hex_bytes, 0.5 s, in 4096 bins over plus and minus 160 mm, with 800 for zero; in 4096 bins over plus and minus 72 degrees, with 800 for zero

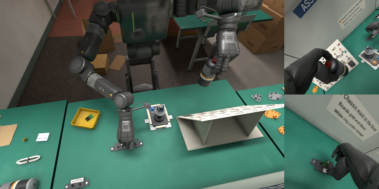R -68 676 206, 2 99 -16, 5 -16 -99, 8, tips 17 30 107, 18 64 108, 6 43 75, -10 40 66, -21 39 59. L 280 390 422, -1 100 0, 0 0 100, 50, tips 16 -13 124, 24 -78 125, 6 -77 125, -10 -43 56, -22 -42 51. Base. Camera 734, -2 81 59, 100 2 0

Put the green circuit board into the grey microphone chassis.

8087F188D7FA7EB80BEB5800800800800800800800800800800800800800800800800800800800800800A22800800800800800800800800800800800800800800800800800800
